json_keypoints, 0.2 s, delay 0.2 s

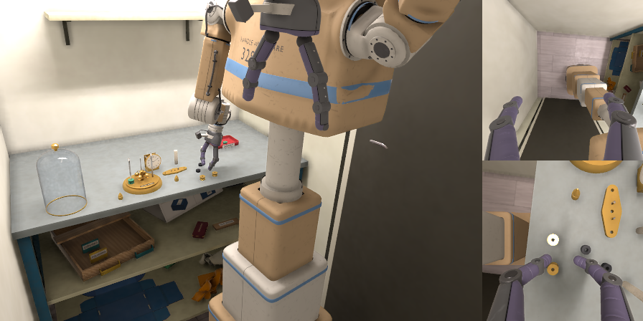R -36 -474 852, 26 -1 -97, -3 -100 1, 34, tips 0 -26 146, 0 25 146. L 336 315 1365, -1 -1 -100, 0 -100 1, 126, tips 0 75 146, 0 -74 147. Base. Camera 679 668 1507, -56 -71 -43, -80 60 4
{"right": {"points": [-66.9, -471.9, 967.5, -35.2, -446.3, 851.4, -37.0, -500.8, 851.7], "thumb": [0.0, -25.7, 146.2], "index": [0.0, 25.4, 146.3]}, "left": {"points": [336.1, 316.1, 1485.3, 335.7, 242.3, 1365.7, 335.3, 388.4, 1364.8], "thumb": [0.0, 74.5, 146.0], "index": [0.0, -74.0, 146.6]}, "base": [0.0, 0.0, 0.000]}

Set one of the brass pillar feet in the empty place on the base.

{"right": {"points": [-70.7, -477.6, 964.6, -38.4, -451.1, 848.9, -40.2, -505.7, 848.8], "thumb": [0.0, -26.3, 146.2], "index": [0.0, 25.9, 146.3]}, "left": {"points": [330.9, 308.2, 1488.4, 330.8, 235.1, 1368.5, 330.7, 381.2, 1368.4]}, "base": [9.2, 25.6, 0.052]}
